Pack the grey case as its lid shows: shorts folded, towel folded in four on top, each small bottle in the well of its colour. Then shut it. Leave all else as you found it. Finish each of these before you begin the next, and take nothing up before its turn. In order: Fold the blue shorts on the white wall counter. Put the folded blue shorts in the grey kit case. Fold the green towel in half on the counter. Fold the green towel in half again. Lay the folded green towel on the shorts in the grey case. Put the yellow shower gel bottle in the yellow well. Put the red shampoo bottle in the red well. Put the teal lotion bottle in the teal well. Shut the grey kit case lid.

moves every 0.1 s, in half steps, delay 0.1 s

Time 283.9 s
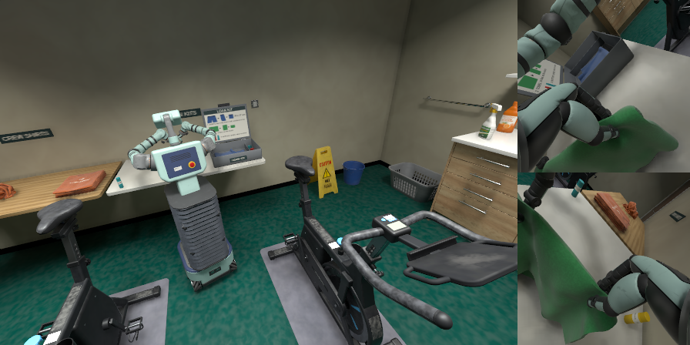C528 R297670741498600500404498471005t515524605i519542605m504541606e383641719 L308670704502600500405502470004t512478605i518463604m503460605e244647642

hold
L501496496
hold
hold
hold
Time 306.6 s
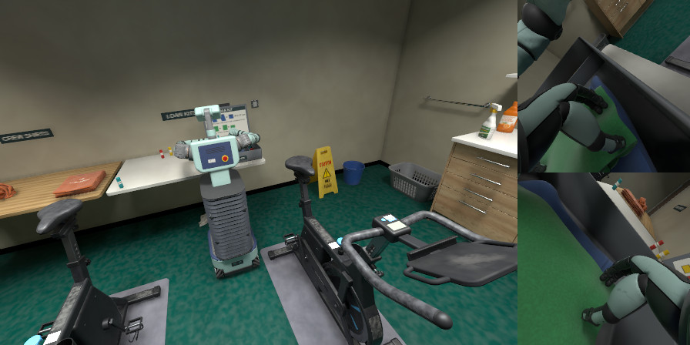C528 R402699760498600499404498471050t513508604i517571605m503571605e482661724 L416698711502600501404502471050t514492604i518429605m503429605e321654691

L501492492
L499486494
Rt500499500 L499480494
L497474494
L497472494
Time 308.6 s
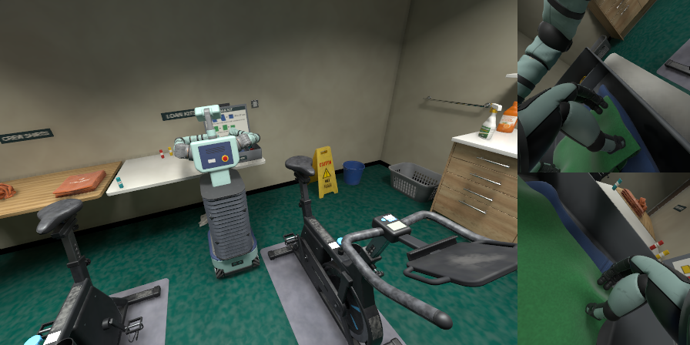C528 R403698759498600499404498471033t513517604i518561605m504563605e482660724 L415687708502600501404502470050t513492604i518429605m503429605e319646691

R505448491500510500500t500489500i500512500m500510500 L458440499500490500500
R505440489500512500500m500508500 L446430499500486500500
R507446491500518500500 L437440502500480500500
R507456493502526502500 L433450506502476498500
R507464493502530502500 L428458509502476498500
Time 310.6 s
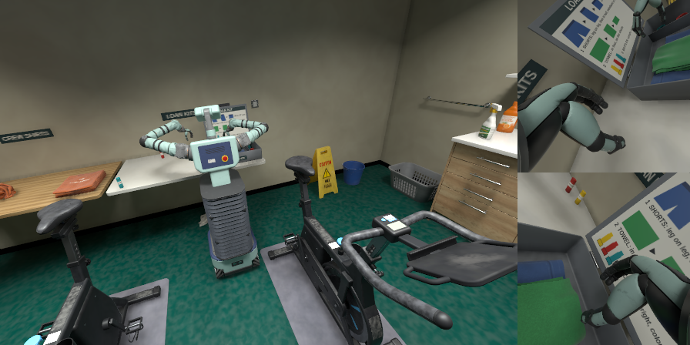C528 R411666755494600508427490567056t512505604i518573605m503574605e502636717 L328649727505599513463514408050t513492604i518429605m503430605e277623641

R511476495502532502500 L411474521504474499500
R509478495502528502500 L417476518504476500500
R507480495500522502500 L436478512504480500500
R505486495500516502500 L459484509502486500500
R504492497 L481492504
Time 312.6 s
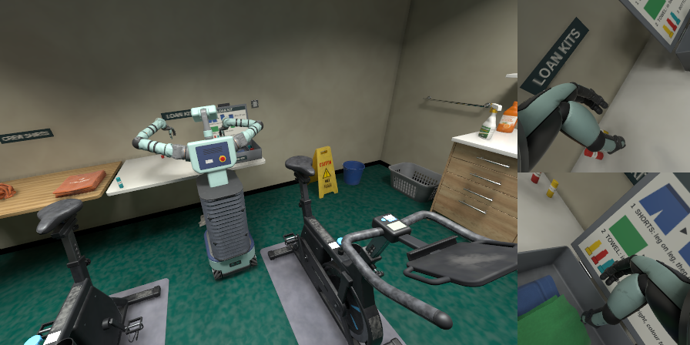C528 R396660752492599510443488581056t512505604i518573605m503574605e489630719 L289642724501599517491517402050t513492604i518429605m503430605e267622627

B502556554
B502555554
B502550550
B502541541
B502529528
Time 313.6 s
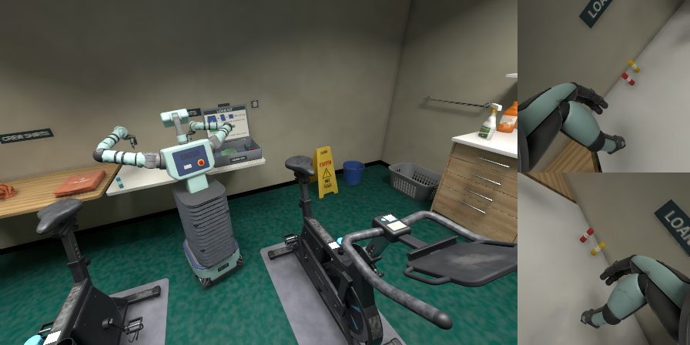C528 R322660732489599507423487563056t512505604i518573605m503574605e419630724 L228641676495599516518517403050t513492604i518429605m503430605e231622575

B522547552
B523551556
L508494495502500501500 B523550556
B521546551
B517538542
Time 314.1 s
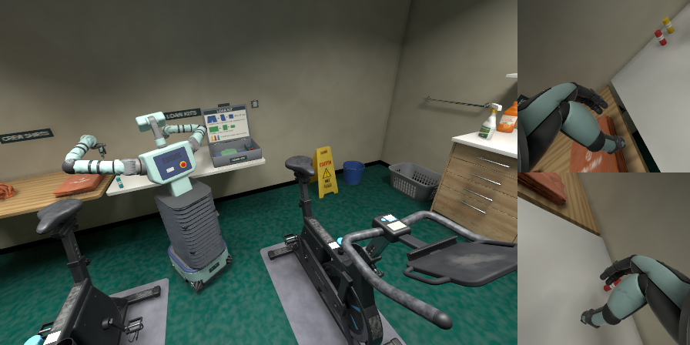C528 R264660712490599506412488546056t512505604i518573605m503574605e365630726 L183643637493598516538517409050t513492604i518429605m503430605e211622542

B512526529
B506513515
hold
L513490507
hold
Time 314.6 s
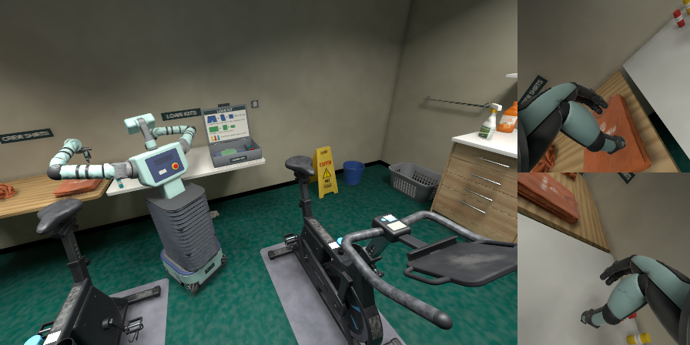C528 R247660702489599505409488539056t512505604i518573605m503574605e341630723 L171643622492598515544517412050t513492604i518429605m503430605e203622525

hold
hold
hold
hold
hold
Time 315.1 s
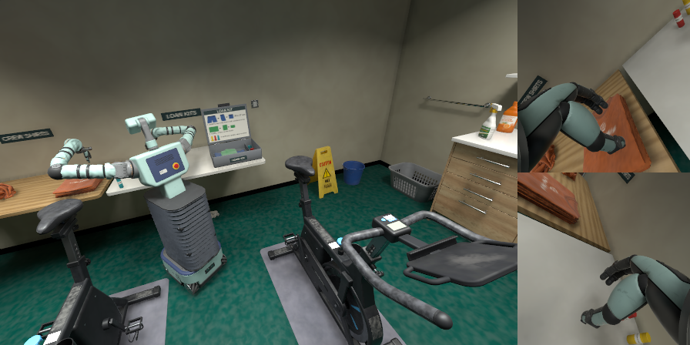C528 R246660702489599505409488539056t512505604i518573605m503574605e340630723 L171643622492598515544517412050t513492604i518429605m503430605e203622525

R506500520500504500500
R507502542500508500500
R511504565500510500500
R516506583500514500500
R521506590501516501500
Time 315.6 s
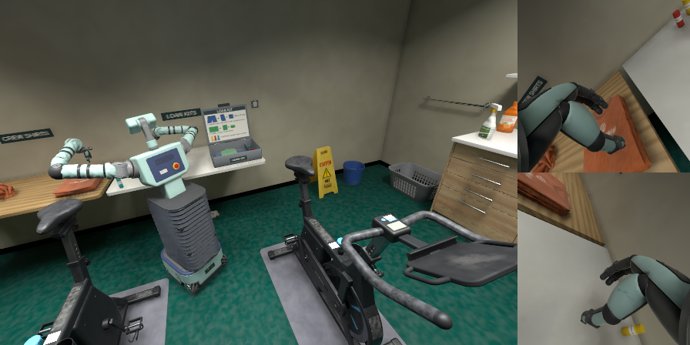C528 R248661713489599505411488545056t512505604i518573605m503574605e344631723 L171643622492598515544517412050t513492604i518429605m503430605e203622525

R522504591501516501500
R521504593500516500500
R521506593500516500500
R519506591501516501500
R518506590503516500500
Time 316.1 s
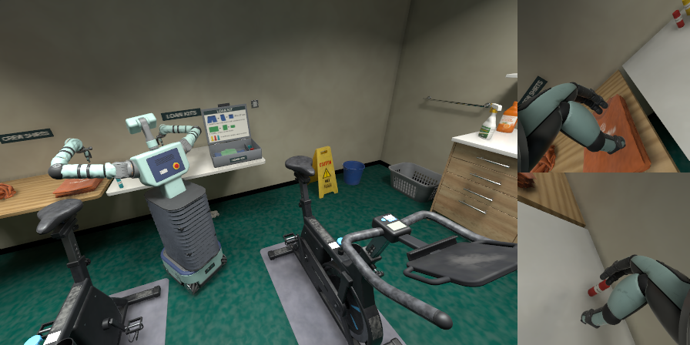C528 R254664740490599506419488558056t512505604i518573605m503574605e351632722 L171643622492598515544517412050t513492604i518429605m503430605e203622525

R515506587503516500500
R511508586501516501500
R506510582501518501500
R501512579503518500500 L501498499
R493514575501516499500
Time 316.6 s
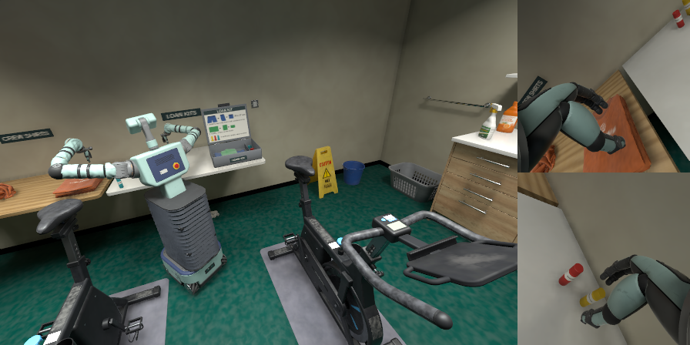C528 R257667764491599508429488570056t512505604i518573605m503574605e349635723 L171643622492598515544517412050t513492604i518429605m503430605e203622525

R486520571500514500500
R479532567501514501500
R476544562504512501500
R479540546503510500500
R483530530503508500500
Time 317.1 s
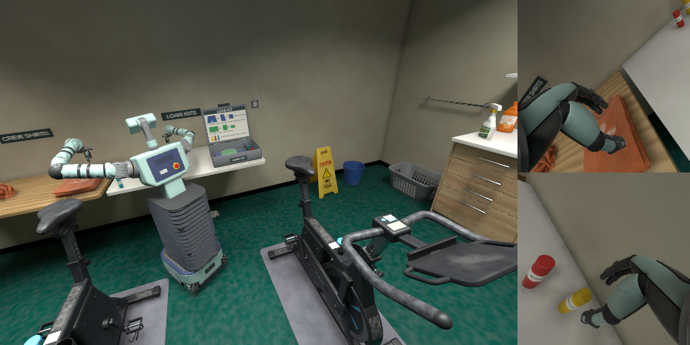C528 R252677784493599508439489578056t512505604i518573605m503574605e335641723 L171643622492598515544517412050t513492604i518429605m503430605e203622525

R491514513
hold
hold
hold
hold
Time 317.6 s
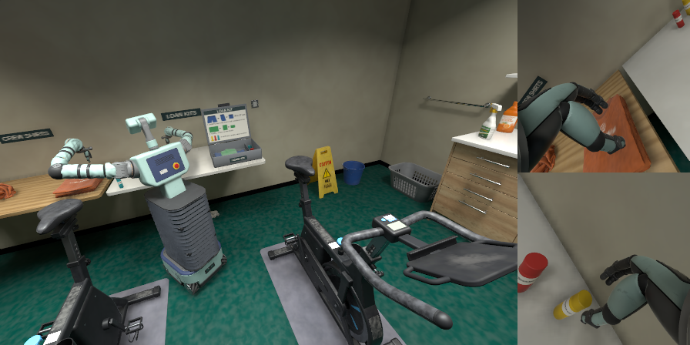C528 R251680787493599510441488580056t512505604i518573605m503574605e329644722 L171643622492598515544517412050t513492604i518429605m503430605e204622525

hold
R499496499
hold
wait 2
R503504497
R503512497
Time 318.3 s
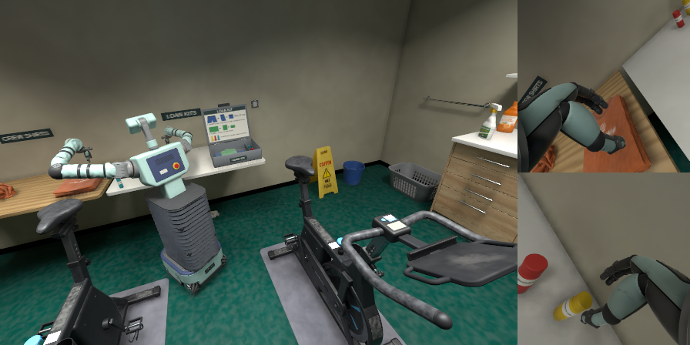C528 R250680787493599510441488579056t512505604i518573605m503574605e329644722 L171643622492598515544517412050t513492604i518429605m503430605e204622525

R500520497
R500526497
R501530499
R501528499
R503522497
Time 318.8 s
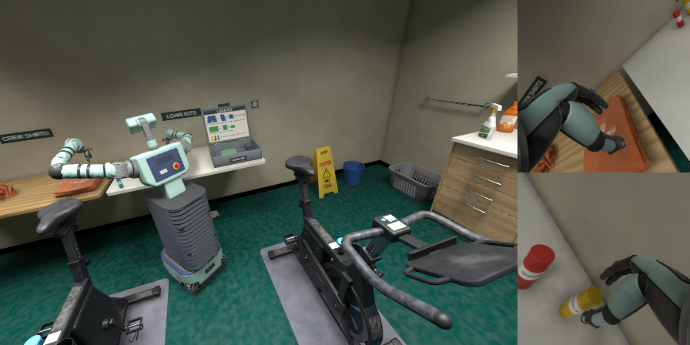C528 R250687787493599510441488579056t512505604i518573605m503574605e328647722 L171643622492598515544517412050t513492604i518429605m503430605e204622525

R503514497
R503506497
hold
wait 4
R504496498
hold
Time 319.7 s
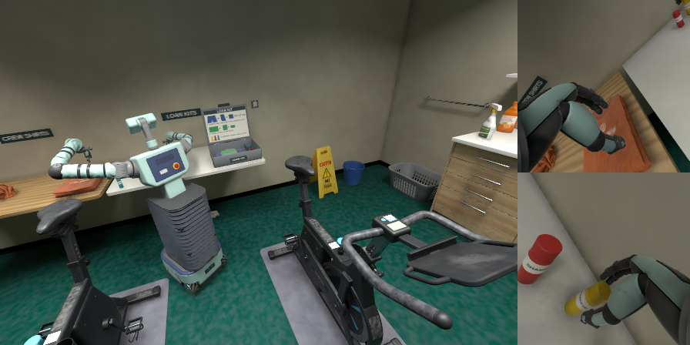C528 R250691787493599510441488580056t512505604i518573605m503574605e328649722 L171643622492598515544517412050t513492604i518429605m503430605e204622525

hold
hold
Rt500506500i500495500m500495500
hold
Ri500495500m500495500
Rt500505500i500495500m500495500
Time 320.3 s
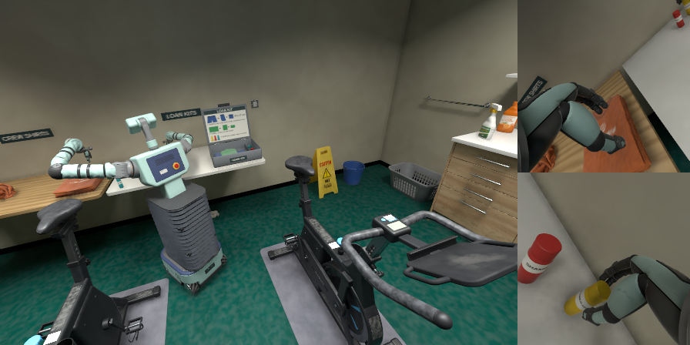C528 R250691787493599510441488580047t513510604i518569605m503570605e329649722 L171643622492598515544517412050t513492604i518429605m503430605e204622525

Ri500495500m500495500
Rt500504500i500495500m500495500
Rt500504500i500495500m500495500
Rt500504500i500495500m500495500
Rt500504500i500495500m500495500
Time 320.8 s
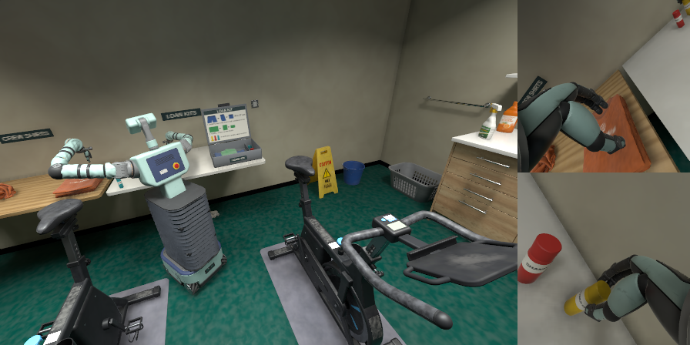C528 R250691787493599510441488579034t513516604i518562605m504562605e329649722 L171643622492598515544517412050t513492604i518429605m503430605e204622525

Rt500504500i500495500m500495500
Rt500504500i500495500m500495500
Rt500502500i499500500m500495500
Rt500499500i500501500m500495500
Rt500505499i500496499m500499499
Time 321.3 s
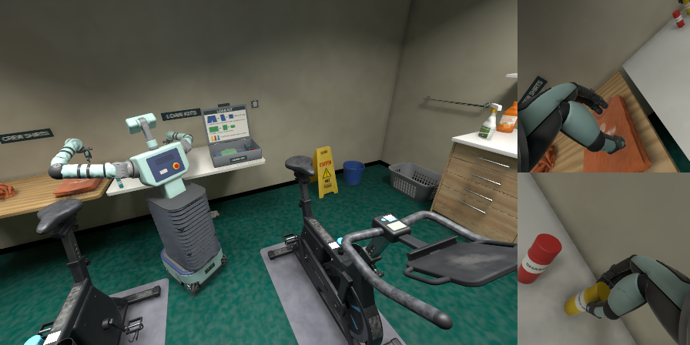C528 R250691787493599510441488579026t513518605i517558606m504555606e329649722 L171643622492598515544517412050t513492604i518429605m503430605e204622525

Rt501513497i500491498m500498498
Rt501516496i500490497m500497498
hold
Ri499491498m500496499
hold
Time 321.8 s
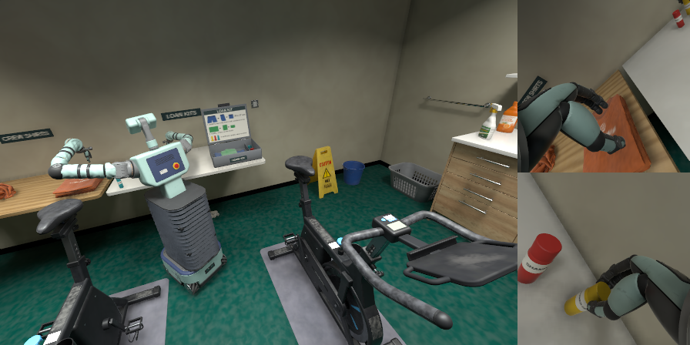C528 R250691787493599510441488580023t513520604i518556605m503555605e329649722 L171643622492598515544517412050t513492604i518429605m503430605e204622525

hold
hold
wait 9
R503474494
R504452493e500476503
R505442488500498500500e503470503
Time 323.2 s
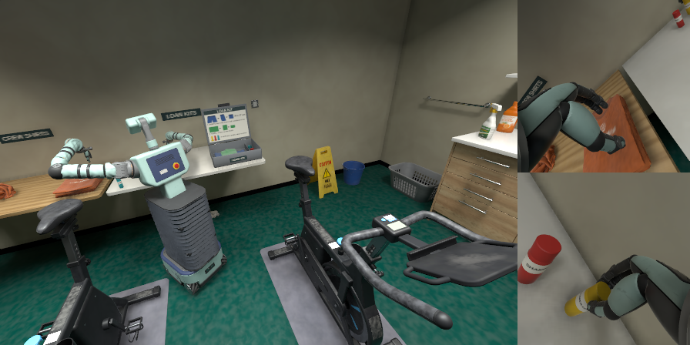C528 R250689787493599510441488580023t513520604i517556606m503555605e329648722 L171643622492599515544517412050t513492604i518429605m503430605e204622525

R505440480500494500500
R506446467499492501500
R508458456499490501500i500490497
R509466443500488500500t501516496i500488496m501495498
R510468433500488500500t502518495i500487496m501494498
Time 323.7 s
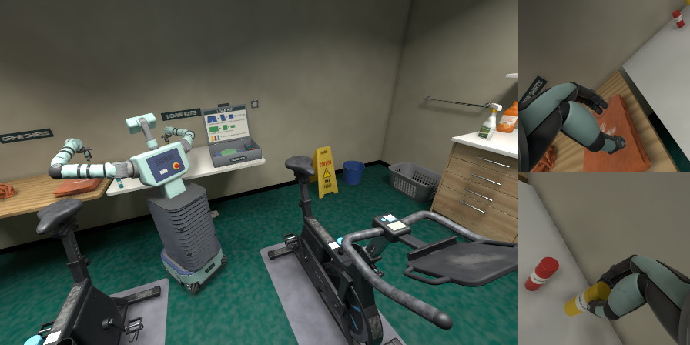C528 R251675780492599510436487576023t513520604i518556605m503555605e336641723 L171643622492598515544517412050t513492604i518429605m503430605e204622525

R509470422500488500500t502519495
R509474410499488499500
R510478403497488500500
R510480398497488500500
R510480395497488500500
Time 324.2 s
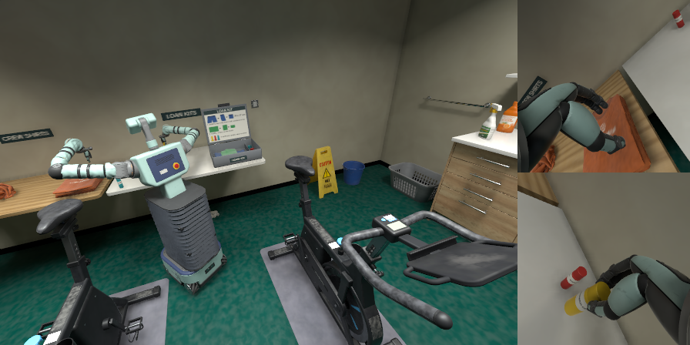C528 R254668758491599510428487568022t512520604i519556605m504555605e348636723 L171643622492598515544517412050t513492604i518429605m503430605e203622525

R511480393497488500500
R511480393499488499500
R508480393499488499500
R508478396499488499500
R509478402497488500500
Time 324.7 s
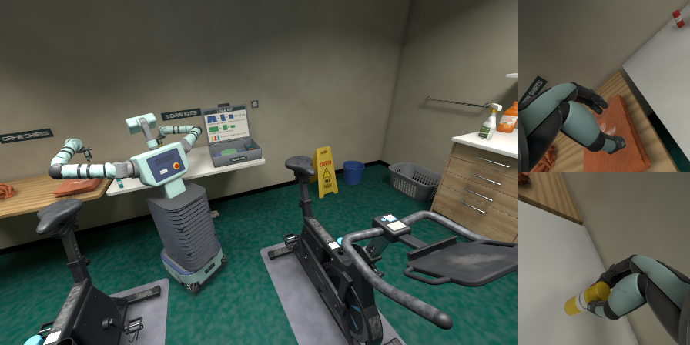C528 R256664729490599509421487560022t512520604i519556605m504555605e353631722 L171643622492598515544517412050t513492604i518429605m503430605e203622525

R508482423497490500500
R506486446499492499500
R504492471t503519495i498487496
R502496491
hold
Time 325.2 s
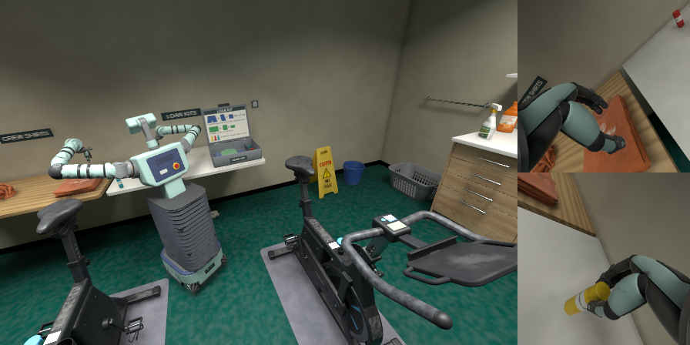C528 R257660711489599507417487554022t512520604i518556605m504555605e352629722 L171643622492598515544517412050t513492604i518429605m503430605e203622525

hold
B498497496
B494489483
B487478466
B481468451
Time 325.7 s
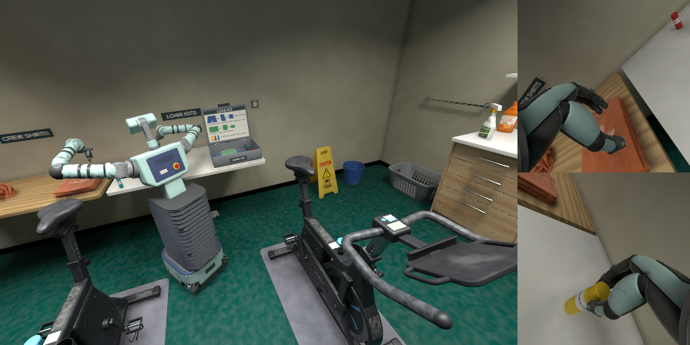C528 R261660713490599508418488556022t513520604i517556605m504555605e357629722 L173644626493598516542517411050t513492604i518429605m503430605e204622529

B477461442
R510496503499500502500 B476460439
B477462443
B481468452
B487478466
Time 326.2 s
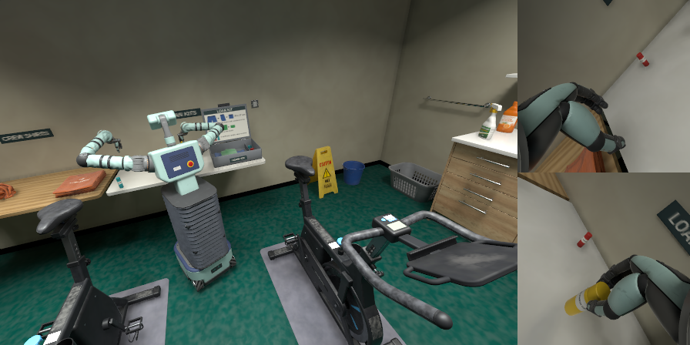C528 R314660732491599508432488572022t513520604i517556605m504555605e407628720 L210642666495599516522517404050t513492604i518429605m503430605e218622563

B494489483
B498492489
B498483478
B496470462
B495460449
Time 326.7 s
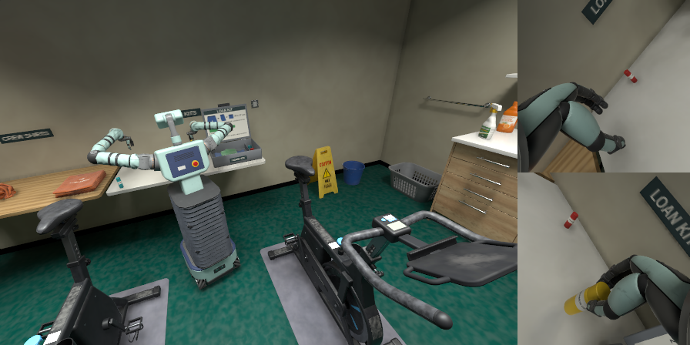C528 R334660736493599510438488578022t513520604i517556605m504555605e429629717 L223644680499598517514517402050t513492604i518429605m503430605e225622579

B494454441
B493454440
B494458446
B496467457
B498480473
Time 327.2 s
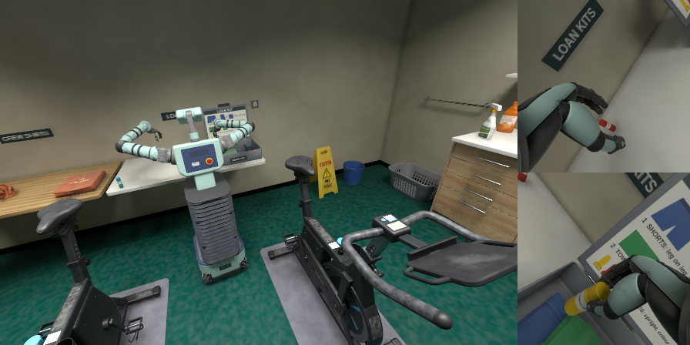C528 R390660749494599511457488589022t513520604i517556605m504555605e475628709 L271642717500599517492517402050t513492604i518429605m503430605e247622617

hold
hold
hold
hold
hold
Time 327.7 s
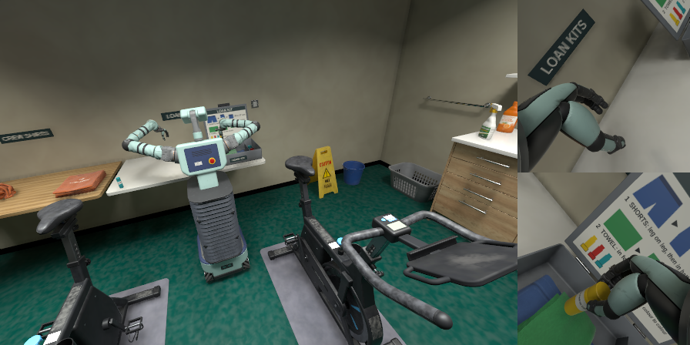C528 R400660749495599511461488591022t513520604i517556605m504555605e485629706 L278643723502598517488517402050t513492604i518429605m503430605e252622625

hold
hold
hold
R517498495
R540500492500502500500
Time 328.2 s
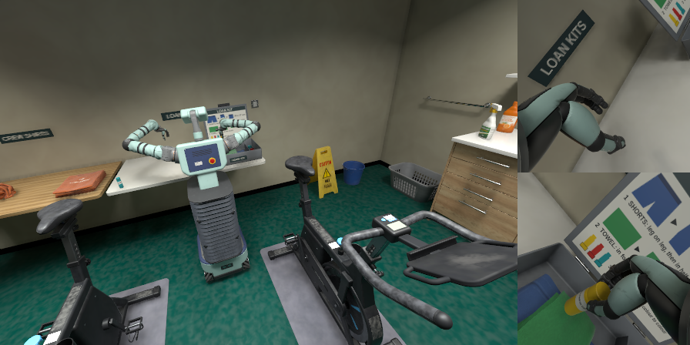C528 R401660749495599511461488591022t513520604i517556605m504555605e485629706 L279643723502598517488517402050t513492604i518429605m503430605e253622625

R564500490500504500500
R580500490500506500500
R589502487500506500500
R589502487500506500500
R589502487500506500500
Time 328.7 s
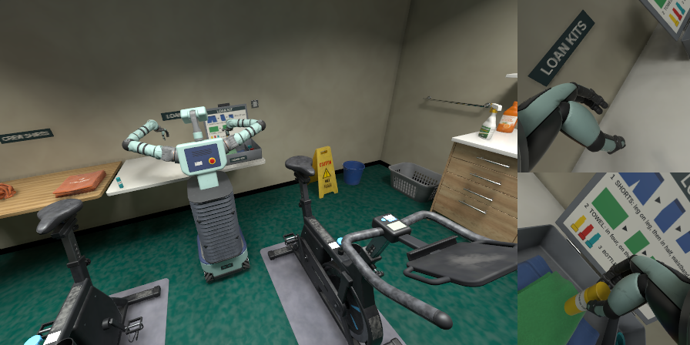C528 R419661747495599512464487593022t513520604i517556605m504555605e498622689 L279643723502598517488517402050t513492604i518429605m503430605e252622625

R589502487498506500500
R589502487498506498500
R587502489500506498500
R583504488500506500500e502474434
R581504488500506500500e501482443
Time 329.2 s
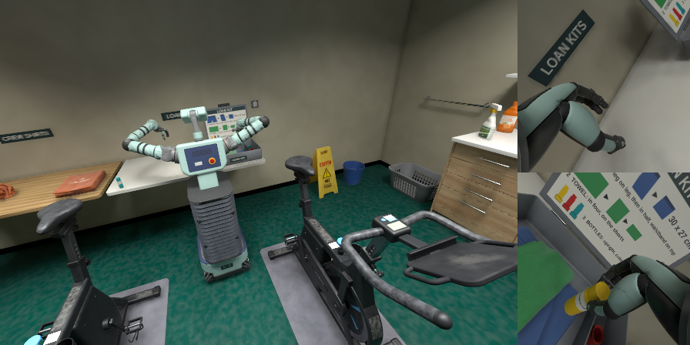C528 R443663744496599512469488594022t513520604i517556605m504555605e503609664 L279643723502598517488517402050t513492604i518429605m503430605e252622625

R576506490500506500500e499486453
R572508491498506500500
R566510492498506498500
R560514491500506498500
R552536492
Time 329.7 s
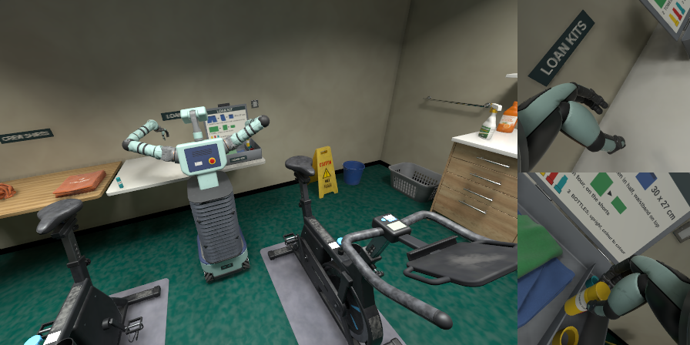C528 R464666742497599512475488596022t513520604i517556605m504555605e503605650 L279643723502598517488517402050t513492604i518429605m503430605e252622625

R543554495t501519494i500487496m500495498
R535552495
R525538496
R513518496
R503502496
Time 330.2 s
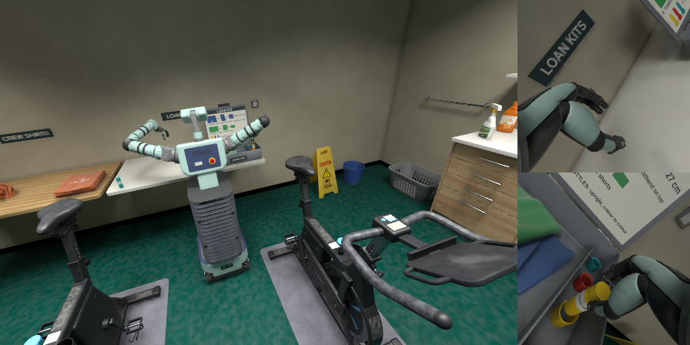C528 R475678741497599512476488596022t513521604i518556605m504555605e503606650 L279643723502598517488517402050t513492604i518429605m503430605e252622625

hold
hold
hold
hold
R502496498
R502496500
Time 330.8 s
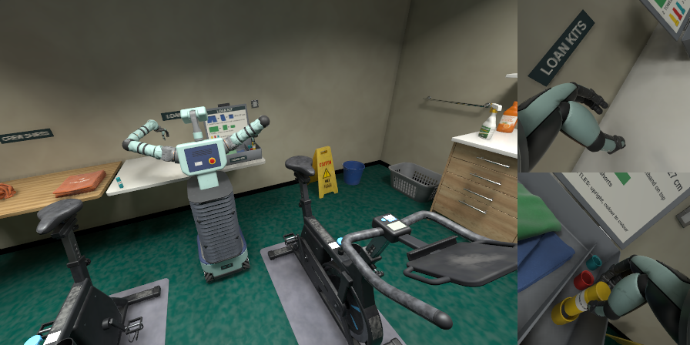C528 R475679740497599512476488596022t512521604i518556605m504555605e503606650 L279643723502598517488517402050t513492604i518429605m503430605e252622625

hold
hold
hold
R500500498
R501504496
R501506496
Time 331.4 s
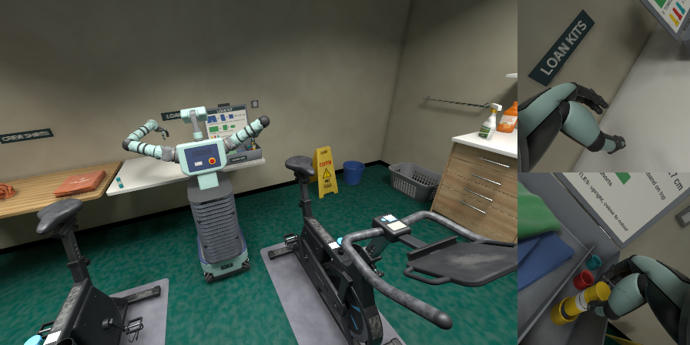C528 R476680741497599512476488596022t512521604i518556605m504555605e503606650 L279643723502598517488517402050t513492604i518429605m503430605e252622625

R500508498
R500510498
R500510498
R500510498t503518495
R500510498
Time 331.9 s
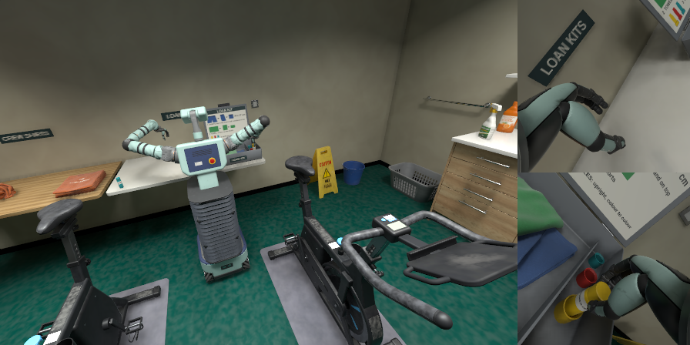C528 R476683741497599512476488596022t512521604i518556605m504555605e503606652 L279643723502598517488517402050t513492604i518429605m503430605e252622625

R500510498
R500510498
R500510498
R500510498
R500510498
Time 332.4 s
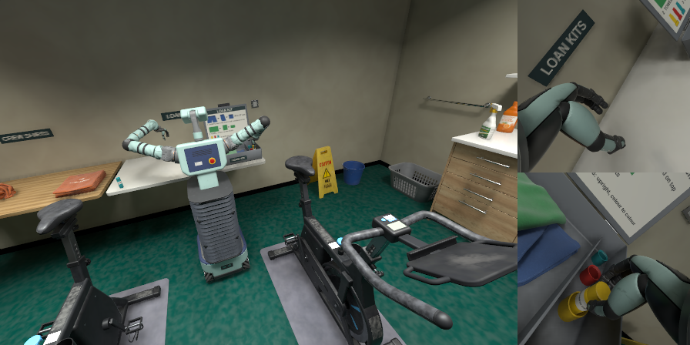C528 R476687741497599512476488596022t513520604i518556605m504555605e504607654 L279643723502598517488517402050t513492604i518429605m503430605e252622625

R500508498
R500506498
R500504498
hold
R501500496
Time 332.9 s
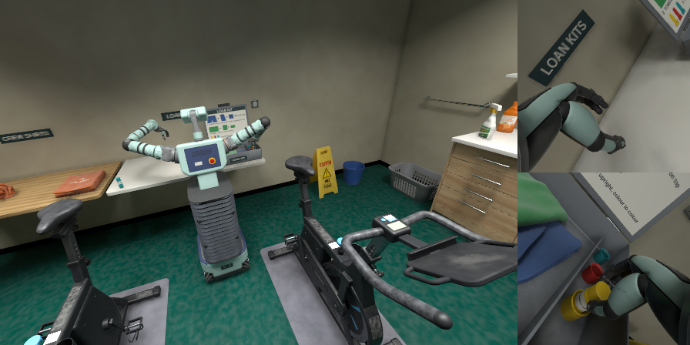C528 R476690741497599512476488596022t513520604i518556605m504555605e504609655 L279643723502598517488517402050t513492604i518429605m503430605e252622625

hold
R500500498
hold
Rt501514497i499490497m500496499
Rt500505499i500497499m500499500
Rt500499500i500501500m500501500
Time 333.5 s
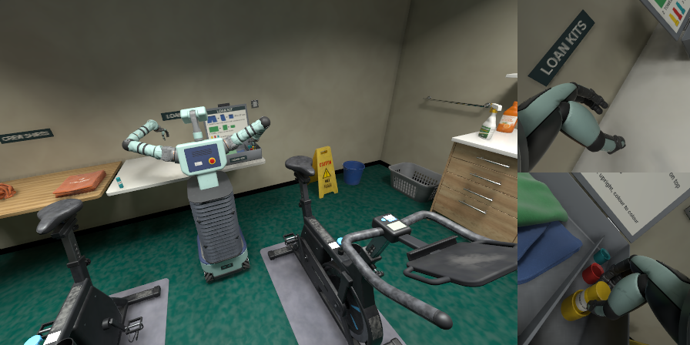C528 R475690741497599512476488596022t513520604i518556605m504555605e504609655 L279643723502598517488517402050t513492604i518429605m503430605e252622625

Ri500501500m500501500
Rt500498500i500501500m500502500
Rt500498500i500502500m500502500
Rt500495500i500506500m500507500
Rt500490500i500511500m500511500
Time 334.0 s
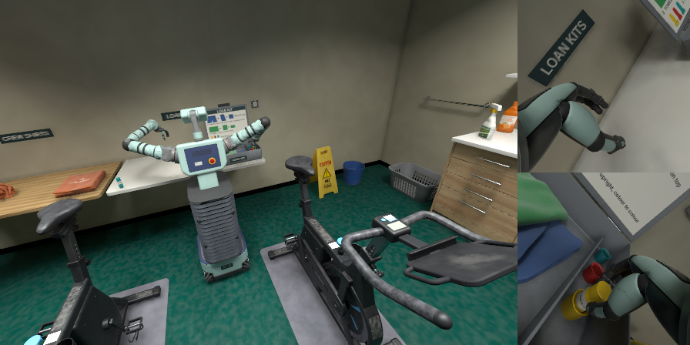C528 R476690741497599512476488596028t513518604i519559605m504558605e504609655 L279643723502598517488517402050t513492604i518429605m503430605e252622625

Rt500488500i499513500m500514500
hold
hold
hold
hold
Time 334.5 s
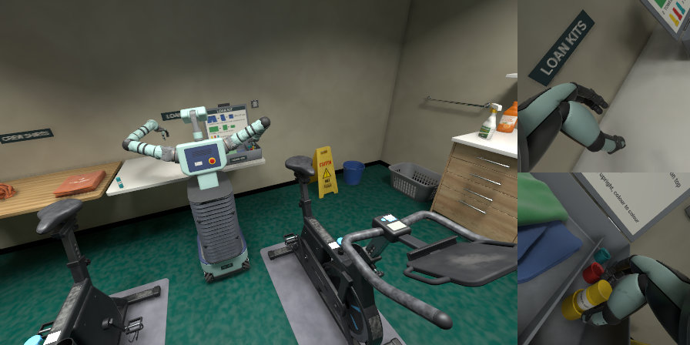C528 R476690741497599512476488596055t513505604i518573605m504573605e504609655 L279643723502598517488517402050t513492604i518429605m503430605e252622625

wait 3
R500494498
R500478498
R498458498e494488487
R496440497e493486479
R490428498500498500500
